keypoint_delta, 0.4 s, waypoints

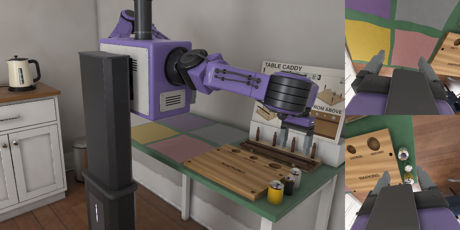R 434 410 956, 0 100 0, 65 0 -76, 74. L 68 355 1428, 0 100 0, 65 0 -76, 94. Base. Camera 567, 0 29 96, 100 -1 0

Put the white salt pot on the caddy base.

R519586505504499495498499506 L500500500 B500500500
